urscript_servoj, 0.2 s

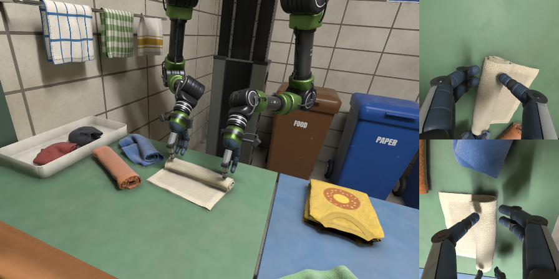R joints -39 -26 127 -32 -64 -136, 345 -86 859, 13 0 -99, -99 1 -13, 34, tips 0 -26 146, 12 25 146, -12 25 147. L joints -30 -26 126 -25 -59 -146, 367 114 857, 13 0 -99, 99 0 13, 34, tips 0 26 145, 12 -25 146, -12 -25 146. Torso joints 656. Base. Camera 1011 264 1273, -86 -29 -43, -36 93 8
servoj([-0.6884, -0.4523, 2.2079, -0.5551, -1.1204, -2.3678]) # right
rq_move(187) # right
set_thumb([0.000, -0.026, 0.146]) # right
set_index([0.012, 0.025, 0.146]) # right
set_middle([-0.012, 0.025, 0.147]) # right
servoj([-0.5154, -0.4472, 2.2010, -0.4353, -1.0351, -2.5456]) # left
rq_move(186) # left
set_thumb([0.000, 0.026, 0.145]) # left
set_index([0.012, -0.025, 0.146]) # left
set_middle([-0.012, -0.025, 0.146]) # left
set_torso([0.656])
set_base([0.000, 0.000, 0.0000])

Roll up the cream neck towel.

servoj([-0.7241, -0.4853, 2.1588, -0.6378, -1.0301, -2.2677]) # right
rq_move(186) # right
set_thumb([0.000, -0.027, 0.146]) # right
servoj([-0.5439, -0.4732, 2.1493, -0.5145, -0.9408, -2.4538]) # left
